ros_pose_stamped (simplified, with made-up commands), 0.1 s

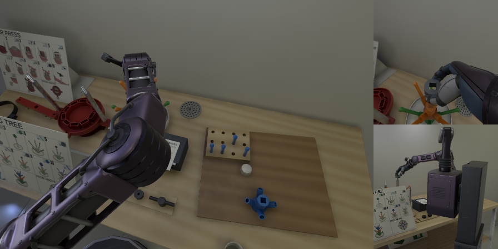R 573 -405 281, 29 49 -82, 87 -50 0, 34, tips 12 15 104, 19 62 105, 6 62 105, -9 36 47, -18 35 43. Base. Camera 13 -495 747, 56 -9 -83, -22 -97 -5
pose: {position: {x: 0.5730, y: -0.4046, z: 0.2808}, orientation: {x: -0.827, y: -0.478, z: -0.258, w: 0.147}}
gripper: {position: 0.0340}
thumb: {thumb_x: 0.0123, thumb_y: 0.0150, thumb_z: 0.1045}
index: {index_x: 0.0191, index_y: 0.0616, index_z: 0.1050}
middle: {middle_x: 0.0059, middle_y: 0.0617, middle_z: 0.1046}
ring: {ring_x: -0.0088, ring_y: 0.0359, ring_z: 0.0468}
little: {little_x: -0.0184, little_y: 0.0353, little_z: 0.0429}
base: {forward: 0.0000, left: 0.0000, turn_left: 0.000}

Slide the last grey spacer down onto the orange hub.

pose: {position: {x: 0.5734, y: -0.4050, z: 0.2749}, orientation: {x: -0.827, y: -0.478, z: -0.258, w: 0.147}}
gripper: {position: 0.0186}
thumb: {thumb_x: 0.0133, thumb_y: 0.0302, thumb_z: 0.1015}
index: {index_x: 0.0182, index_y: 0.0534, index_z: 0.1032}
middle: {middle_x: 0.0058, middle_y: 0.0554, middle_z: 0.1026}
ring: {ring_x: -0.0090, ring_y: 0.0361, ring_z: 0.0464}
little: {little_x: -0.0180, little_y: 0.0353, little_z: 0.0430}
